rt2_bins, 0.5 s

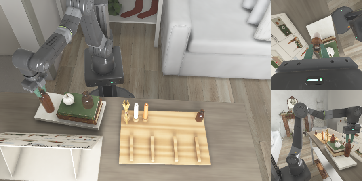R 481 -284 219, 0 0 -100, -83 55 0, 26. Base. Camera 1216 51 1204, -57 9 -81, 12 99 2

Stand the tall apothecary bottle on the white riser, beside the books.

0 125 128 117 128 128 130 212 128 128 128
